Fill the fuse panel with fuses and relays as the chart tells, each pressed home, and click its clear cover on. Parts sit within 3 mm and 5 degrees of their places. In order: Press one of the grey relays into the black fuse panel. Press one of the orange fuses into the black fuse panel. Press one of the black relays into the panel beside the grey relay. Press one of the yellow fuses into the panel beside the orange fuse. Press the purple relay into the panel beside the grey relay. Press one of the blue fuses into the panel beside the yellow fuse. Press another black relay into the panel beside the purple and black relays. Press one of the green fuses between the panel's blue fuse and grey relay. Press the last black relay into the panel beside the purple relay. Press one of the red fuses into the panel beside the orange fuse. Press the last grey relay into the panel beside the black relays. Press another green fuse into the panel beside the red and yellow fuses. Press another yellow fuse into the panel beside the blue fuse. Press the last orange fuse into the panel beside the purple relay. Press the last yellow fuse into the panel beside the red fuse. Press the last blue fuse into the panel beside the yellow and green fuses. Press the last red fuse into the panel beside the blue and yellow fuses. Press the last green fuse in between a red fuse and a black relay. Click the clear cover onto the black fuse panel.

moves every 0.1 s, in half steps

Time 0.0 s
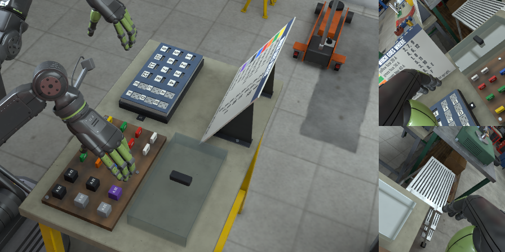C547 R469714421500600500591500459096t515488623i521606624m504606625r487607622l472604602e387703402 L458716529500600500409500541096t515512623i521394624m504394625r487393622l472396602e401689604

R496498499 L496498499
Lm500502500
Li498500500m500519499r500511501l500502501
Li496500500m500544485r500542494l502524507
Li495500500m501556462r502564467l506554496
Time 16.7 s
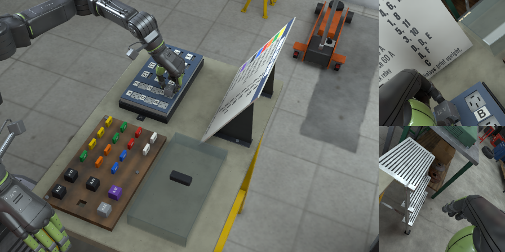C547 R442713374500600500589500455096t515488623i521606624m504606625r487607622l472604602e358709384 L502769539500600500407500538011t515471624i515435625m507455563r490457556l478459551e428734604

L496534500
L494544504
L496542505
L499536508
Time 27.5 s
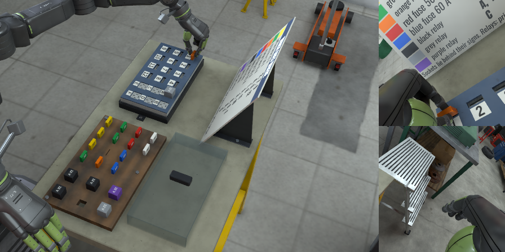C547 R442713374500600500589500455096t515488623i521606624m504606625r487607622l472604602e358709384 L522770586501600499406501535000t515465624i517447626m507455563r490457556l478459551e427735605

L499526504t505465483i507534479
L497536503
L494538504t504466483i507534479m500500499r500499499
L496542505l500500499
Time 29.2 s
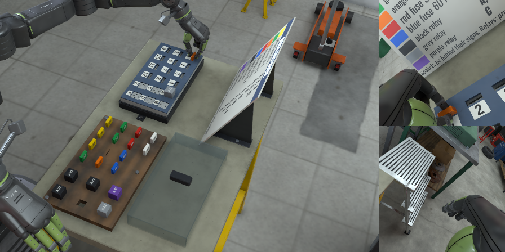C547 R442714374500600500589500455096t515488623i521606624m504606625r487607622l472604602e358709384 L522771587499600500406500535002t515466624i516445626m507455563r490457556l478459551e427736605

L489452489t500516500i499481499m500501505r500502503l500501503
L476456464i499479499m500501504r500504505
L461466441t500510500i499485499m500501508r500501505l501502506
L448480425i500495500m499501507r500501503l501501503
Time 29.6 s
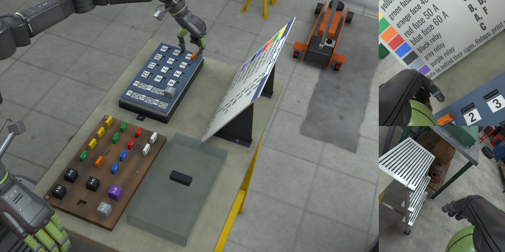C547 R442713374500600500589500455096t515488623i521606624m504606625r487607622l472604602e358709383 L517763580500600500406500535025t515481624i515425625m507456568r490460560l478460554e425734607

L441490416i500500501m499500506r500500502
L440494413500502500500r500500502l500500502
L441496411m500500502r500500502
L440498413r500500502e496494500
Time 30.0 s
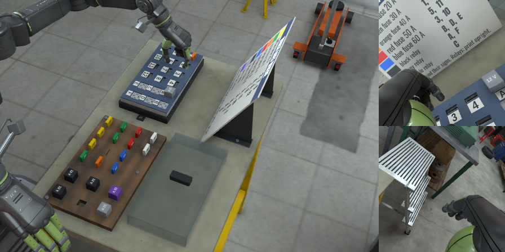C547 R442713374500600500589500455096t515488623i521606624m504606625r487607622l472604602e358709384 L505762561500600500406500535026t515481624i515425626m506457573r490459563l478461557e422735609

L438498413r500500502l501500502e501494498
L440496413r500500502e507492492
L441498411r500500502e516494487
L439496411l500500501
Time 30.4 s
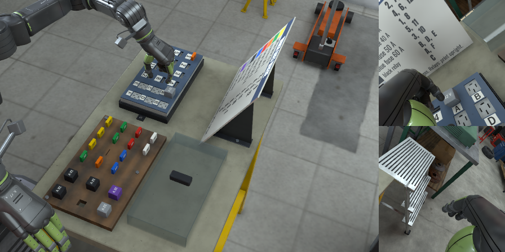C547 R442713374500600500589500455096t515488623i521606624m504606625r487607622l472604602e358709384 L492762541500600500406500535025t515481624i515425626m506457574r490459565l479461559e423733608

L440496413499502502500
L441496411
L439498411498502499500
L438498413
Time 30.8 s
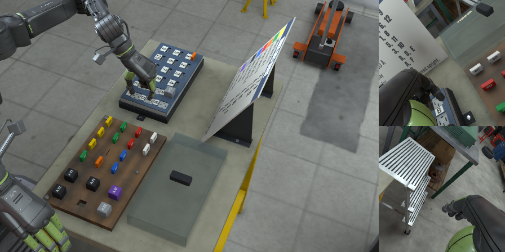C547 R442713374500600500589500455096t515488623i521606624m504606625r487607622l472604602e358709384 L479762522500600500407500536025t515481624i515425626m506457574r490460566l479461560e430732601

L438498413
L440498413e544480438
L440498413e544476429
L440496413e543478420
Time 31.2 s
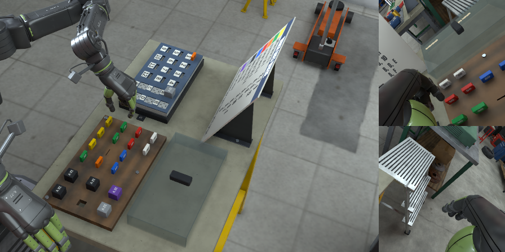C547 R442713374500600500589500455096t515488623i521606624m504606625r487607622l472604602e358709384 L466762503500600500407500537025t515481624i515425626m506457574r490460566l479461560e440728588

L438498413500502500500
L439498415
L439498415
L440498413e521478394
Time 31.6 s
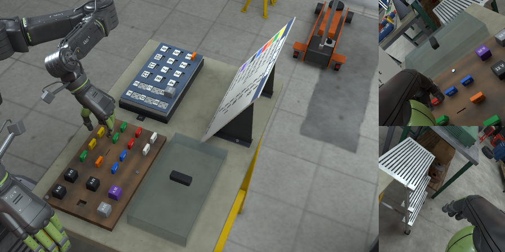C547 R442714374500600500589500455096t515488623i521606624m504606625r487607622l472604602e358709384 L453762483500600500407500537025t515481624i515425626m506457574r490459566l479461560e448724566

L442498414e514480396
L441504416e506484395
L443514421
L457530442500502500500
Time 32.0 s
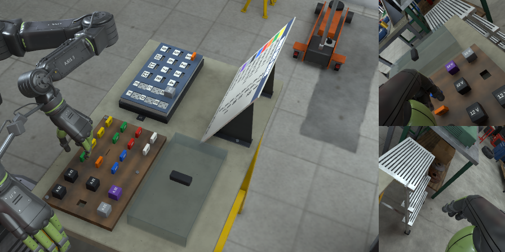C547 R442714374500600500589500455096t515488623i521606624m504606625r487607622l472604602e358709384 L440763464500600500407500537025t515481624i515425626m506457574r490460566l479461560e450721543

L473540465
L489536485
L496528499
hold
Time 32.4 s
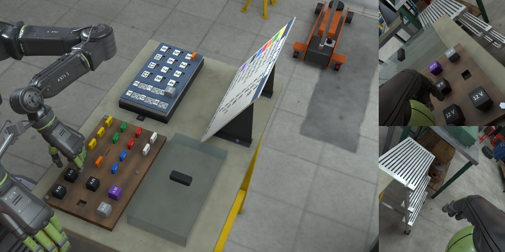C547 R442714374500600500589500455096t515488623i521606624m504606625r487607622l472604602e358709384 L436771459500600501407500538025t515481624i515425626m506457574r490460566l479461560e450725536

L499502502
L499498502
hold
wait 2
L500498504
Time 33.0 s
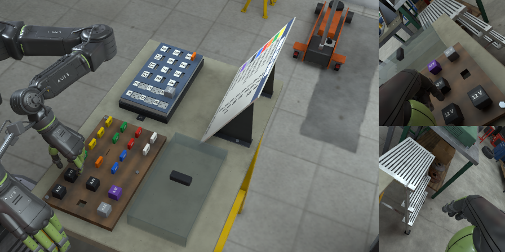C547 R442714374500600500589500455096t515488623i521606624m504606625r487607622l472604602e358709384 L437772459500600500407500538025t515481624i515425626m506457574r490460566l479461560e450725536

L500500504
L500500504
hold
hold
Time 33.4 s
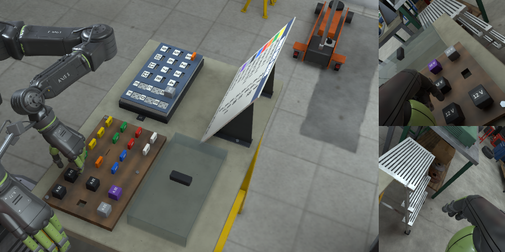C547 R442714374500600500589500455096t515488623i521606624m504606625r487607622l472604602e358709384 L437772459500600500407500538025t515481624i515425626m506457574r490460566l479461560e450725537

L499514502t500496501i500506500
L500530500
L499528502t500496500i500506499
L499518502t500495500i500506500
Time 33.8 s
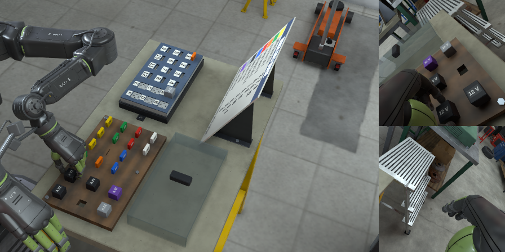C547 R442714374500600500589500455096t515488623i521606624m504606625r487607622l472604602e358709384 L437777459500600500407500538018t515477625i515431625m506457574r490459566l479461560e450728536

Lt500495500i500505500
Li500504500
Li500504500
Lt500492498i501509498m500500499r500500499l500500499
Lt501484495i502516495m500500497r500500497l501500497
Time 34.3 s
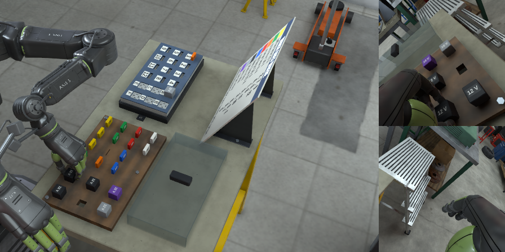C547 R442714374500600500589500455096t515488623i521606624m504606625r487607622l472604602e358709384 L437778459500600500407500538013t515474625i515434626m506457574r490459566l479461560e451729536

L499496502t502478493i503522492
L499480502m500500497r500500497
L499460504t502478493i504522492m500500497r500500497l501500497e498472506
L503440508m500500497
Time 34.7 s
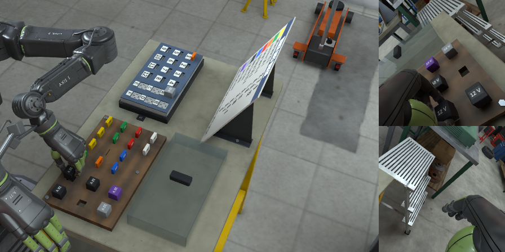C547 R442714374500600500589500455096t515488623i521606624m504606625r487607622l472604602e358709384 L437774459500600500408500538012t515473624i515436625m506457570r490460562l479461556e450726537

L511426515m500500497r500500497
L531430536i502522492m500500497r500500497l500500498
L550440559
L563462575m500500497r500499497l500499498
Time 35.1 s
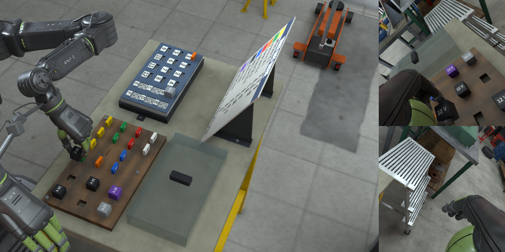C547 R442714374500600500589500455096t515488623i521606624m504606625r487607622l472604602e358709384 L443759467500600500408500538011t515473624i515436625m506457567r490460559l479461553e450720547

L569484581
L571496585e489516603
L570498582m500499498r500499499l500499499e482516598
L569498581e477518590
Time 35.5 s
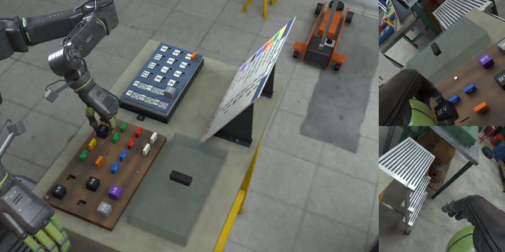C547 R442713374500600500589500455096t515488623i521606624m504606625r487607622l472604602e358709384 L459757485500600500408500538012t515473624i515436625m506456564r490459557l479460552e447723569

L570500582
L570500582m500499499r499499499l500499499
L570498582
L569498581
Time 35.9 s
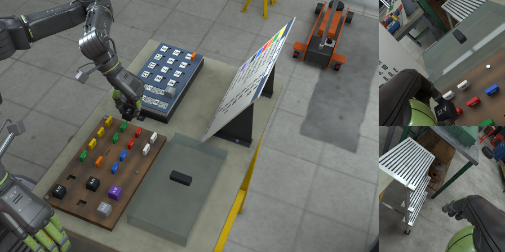C547 R442713374500600500589500455096t515488623i521606624m504606625r487607622l472604602e358709384 L475757503500600500408500538012t515473624i515436625m506455563r490458556l478458551e441728586

L569498581
L570498582
L567502579
L556510565e481506525
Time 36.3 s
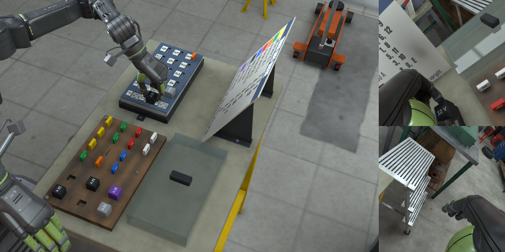C547 R442713374500600500589500455096t515488623i521606624m504606625r487607622l472604602e358709384 L491758521500600500408500538012t515473624i515436625m506455563r490458556l478458551e435731596

L541514549e487502516
L522518526
L508520512
L501512503
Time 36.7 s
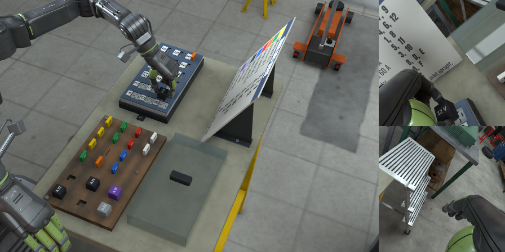C547 R442713374500600500589500455096t515488623i521606624m504606625r487607622l472604602e358709384 L497762528500600500408500538012t515473624i515436625m506455563r490458556l478458551e432733599

hold
L496496499
hold
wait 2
L497496497
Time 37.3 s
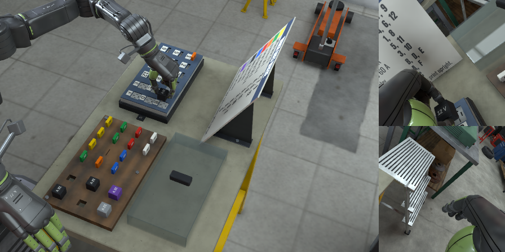C547 R442713374500600500589500455096t515488623i521606624m504606625r487607622l472604602e358709384 L497763528500600500408500538012t515473624i515436625m506455563r490458556l478458551e432733599

hold
hold
hold
L498506499t503469488i506531486
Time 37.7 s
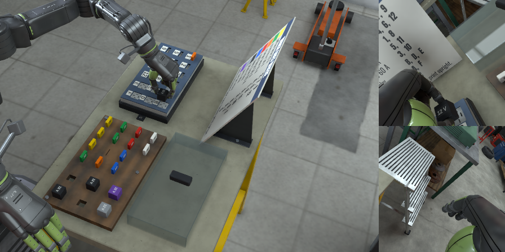C547 R442713374500600500589500455096t515488623i521606624m504606625r487607622l472604602e358709384 L497763528500600500408500538012t515473624i515436625m506455563r490458556l478458551e432733599

L500516500t504464485i507535483r500499500
L500522500t504463484i507536482
L498524499
L498528499
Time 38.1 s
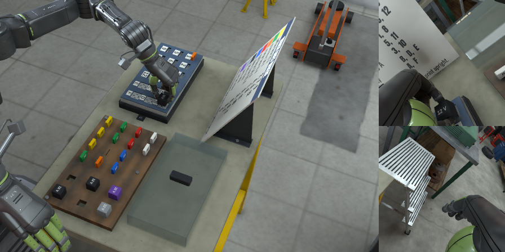C547 R442713374500600500589500455096t515488623i521606624m504606625r487607622l472604602e358709384 L497769528500600500408500538012t515472624i516436625m506455563r490457556l478458551e432734599

L497530501
L495536502
L496544505
L496542505
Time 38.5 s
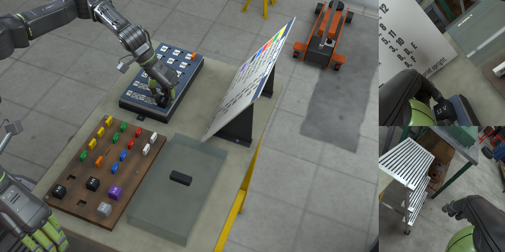C547 R441713374500600500589500455096t515488623i521606624m504606625r487607622l472604602e358709384 L497772528502600499407503538011t514471624i515435625m506455563r490457556l478458551e431735600

L499536504
L497518501
L498506499
L498504499
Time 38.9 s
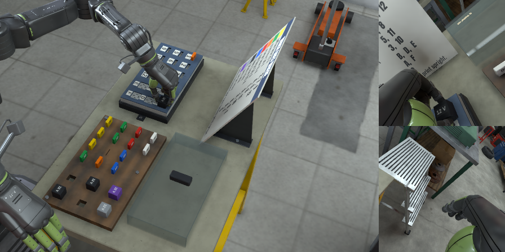C547 R442714374500600500589500455096t515488623i521606624m504606625r487607622l472604602e358709384 L497771528501600500407501538011t514472624i515436625m506455563r490457556l478458551e432735600

hold
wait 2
L496502499t502481494i503520493
L496498499t501500500i500501500
L496494499t500502500i500498500
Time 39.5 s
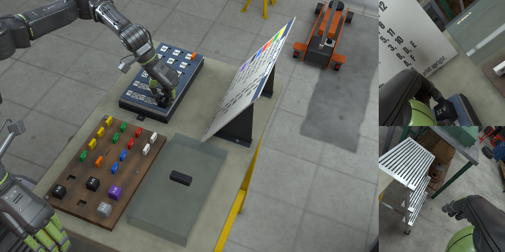C547 R442713374500600500589500455096t515488623i521606624m504606625r487607622l472604602e359709384 L497771528501600500407501538013t514472624i515435626m506455563r490457556l478458551e432735600

L496488500t500504500i500496500
L494470500t500506500i500494500m500500502r500501502l500501501
L489456496t501505500i500495500m500501506r500500504l501502505
L467458487t501502500i500497500r500501504l500501504
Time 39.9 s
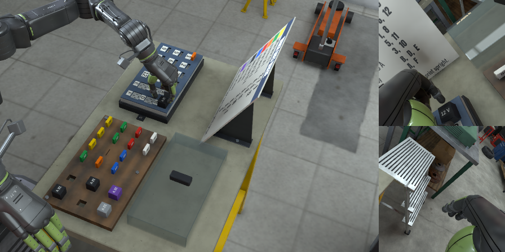C547 R442713374500600500589500455096t515488623i521606624m504606625r487607622l472604602e358709384 L496766527500600500408500538021t514478624i515429626m506455565r490458558l478459552e432734599

L442470477i500500499m500500506r500502506l501502504
L426480470i500501500m500500506r500502505l500501504e493486506
L413488465i500501500r500501504l501501504
L411494464499500502500m500501503
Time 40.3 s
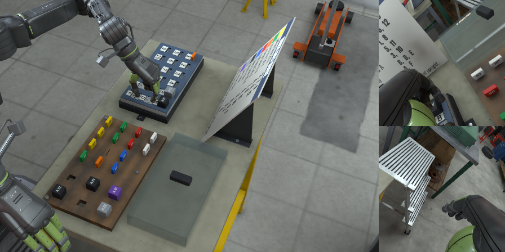C547 R442714374500600500589500455096t515488623i521606624m504606625r487607622l472604602e359709384 L481762521501600500408501538021t515478624i515428626m506456572r490459564l478461558e431732600

L411498464r500500502
L411506464m500500501l500500501
L417514466
L437528475
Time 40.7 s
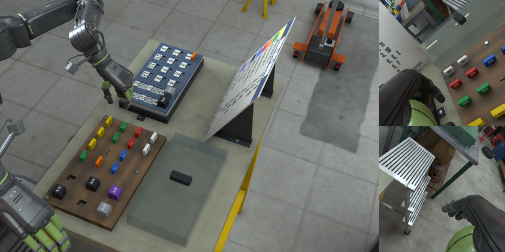C547 R442713374500600500589500455096t515488623i521606624m504606625r487607622l472604602e359709384 L462764514500600500407500538021t515478624i515428626m506456574r490459566l479461559e433731598

L460536486
L481534494
L494524498
L497512501
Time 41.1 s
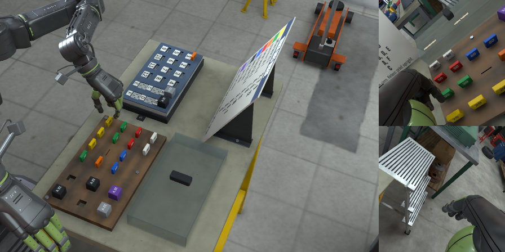C547 R442713374500600500589500455096t515488623i521606624m504606625r487607622l472604602e359709384 L457771511500600500407500538021t515478624i515428626m506456574r490459566l478461559e434733597

hold
hold
L498498499
L498500499t500496500i500505500
L498512499
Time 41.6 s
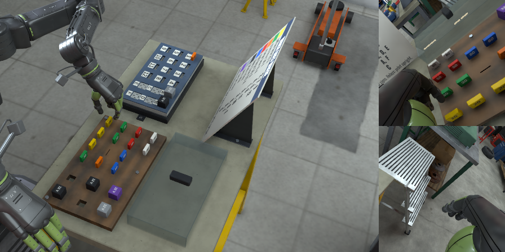C547 R442713374500600500589500455096t515488623i521606624m504606625r487607622l472604602e359709384 L457772512500600500407500538020t515477624i515429626m506456574r490459566l478461559e433733598

L498524499t500496500i500506500
L498526499t500496500i500506500
L497522501i500506500
L497512501t500497500i500506500
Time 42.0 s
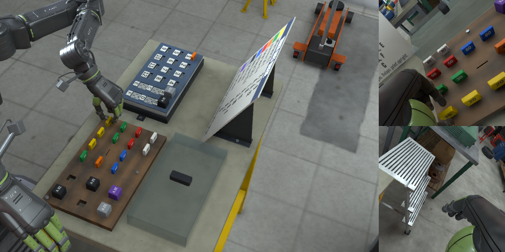C547 R442714374500600500589500455096t515488623i521606624m504606625r487607622l472604602e359709384 L457777511500600500408500538011t515472624i515437626m506456574r490459566l478461559e433735598

Lt500496500i501506500
Li501506500
Lt500496500i501506500
Lt500496500i501506500
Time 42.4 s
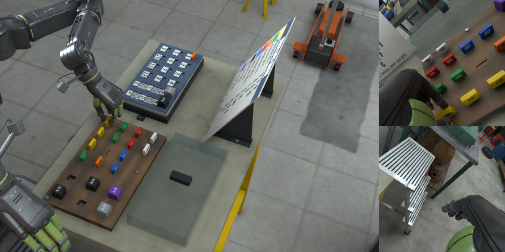C547 R442713374500600500589500455096t515488623i521606624m504606625r487607622l472604602e359709384 L457778511500600500408500538003t515468624i516444626m506456574r490459566l478461559e433736598

Lt500496500i501506499
Lt499500500i500503499
Lt500496499i500506498r500500499
Lt501491497i502510496m500500497r500500497l501499498
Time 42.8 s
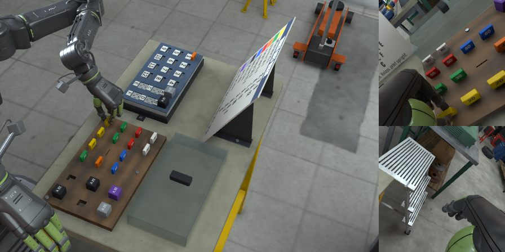C547 R442714374500600500589500455096t515488623i521606624m504606625r487607622l472604602e359709384 L457778511500600500407500538002t515468625i516446626m506456574r490459566l478461559e433736598

Lt501488496i502513495
Lm500500497r500500497l501500497
L497496501t501489497m500500497r500500497l501500498
L497480501m500500497l500500498
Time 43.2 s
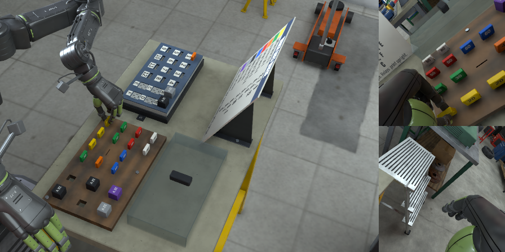C547 R442714374500600500589500455096t515488623i521606624m504606625r487607622l472604602e359709384 L457777511500600500407500538000t515466624i516447626m506456570r490460562l479461556e433736598

L499460502m500500497r500500497l500500498
L505442504
L513430512m500500497r500499497l500499498e495472502
L529432531
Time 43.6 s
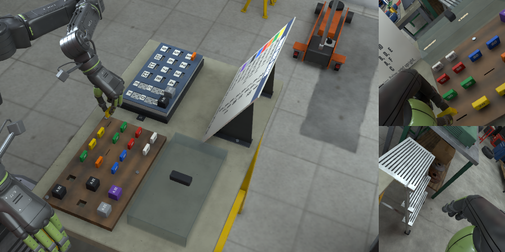C547 R442714374500600500589500455096t515488623i521606624m504606625r487607622l472604602e359709384 L458766513500600500408500538000t515466624i516447626m507456567r490459559l479460554e433731598

L547442554500498500500m500500497r500499497l500499498
L561464568
L567484574m500499498r500499498l500499498
L571494576
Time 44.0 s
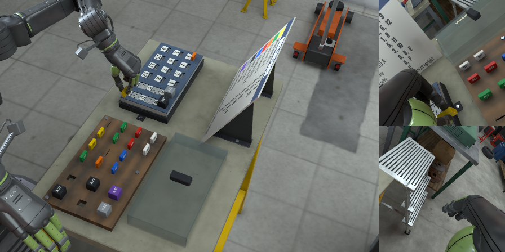C547 R442713374500600500589500455096t515488623i521606624m504606625r487607622l472604602e359709384 L471758526499600499407500537000t515466624i516447626m507456564r490458557l478459552e426732606

L571498576501498498500
L569500575
L569498575
L569498575501498498500
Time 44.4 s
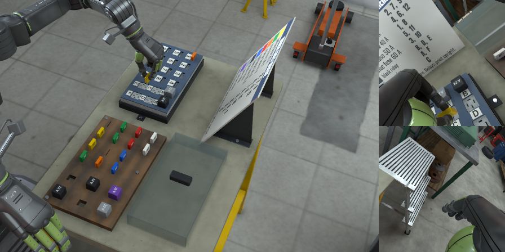C547 R442713374500600500589500455096t515488623i521606624m504606625r487607622l472604602e359709384 L487758543500600499407500537000t515466624i516447626m507455564r490458556l478458551e421734610

L569498575
L569498575
L568498573e507492492
L568500573503498499500
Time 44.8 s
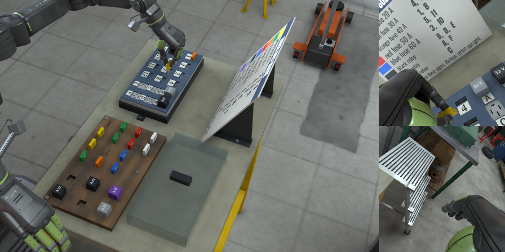C547 R442713374500600500589500455096t515488623i521606624m504606625r487607622l472604602e359709384 L503758560499600499407500536000t515466624i516447626m507455564r490458556l478458551e421734610

L568500573
L554512558
L539518544
L520520525
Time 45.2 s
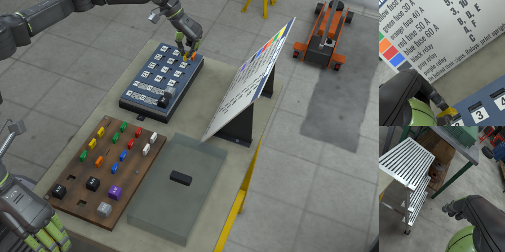C547 R442714374500600500589500455096t515488623i521606624m504606625r487607622l472604602e358709384 L516761574500600500406500535000t515466624i516447626m507455564r490458556l478458551e425734606

L507518509
L500510500
hold
hold
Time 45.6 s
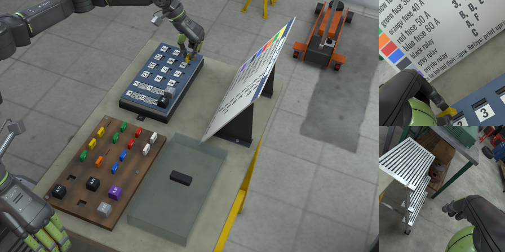C547 R442713374500600500589500455096t515488623i521606624m504606625r487607622l472604602e358709384 L517764575500600500406500535000t515466624i516447626m507455564r490458556l478458551e425734606

hold
L501498496504500510500
L505498493507500520500
L503504493507500516500
